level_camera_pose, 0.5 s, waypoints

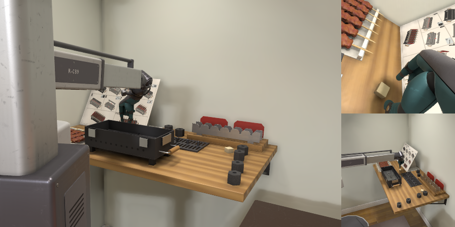R -200 343 1470, 0 100 0, -64 0 77, 24, tips 15 18 122, 15 77 123, 6 36 87, -9 31 78, -19 32 71. Base. Camera 427, 1 20 98, 100 -3 0
R450586617500600500436500577024t500500500i500500500m500500500r500500500l500500500 B500500500

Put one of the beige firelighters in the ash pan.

R446593621500600500437500578024m500501500l500500501
